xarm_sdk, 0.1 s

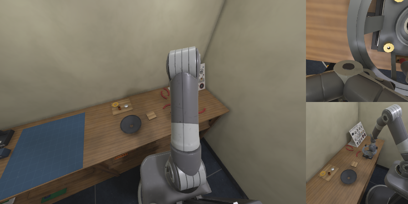R 439 -157 97, -13 14 -98, 15 -98 -16, 34, tips 0 30 123, 30 -54 62, 0 87 178, -30 -55 58. Base. Camera 15 142 864, 64 -13 -75, -20 -98 0
arm.set_servo_cartesian([439.2, -156.7, 96.9, -170.6, 5.8, 9.5])
arm.set_gripper_position(190)
arm.move_thumb(0.0, 30.2, 122.7)
arm.move_index(30.3, -54.2, 61.5)
arm.move_middle(0.0, 87.5, 177.7)
arm.move_ring(-30.3, -55.5, 58.4)
base.move(0.0, 0.0, 0.0)

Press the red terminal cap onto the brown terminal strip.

arm.set_servo_cartesian([438.1, -156.0, 96.9, -167.9, 6.0, 10.1])
arm.set_gripper_position(106)
arm.move_thumb(0.0, 29.7, 123.7)
arm.move_index(30.3, -53.5, 60.6)
arm.move_middle(0.0, 80.0, 181.7)
arm.move_ring(-30.3, -54.3, 58.2)
base.move(0.1, 0.0, 0.0)
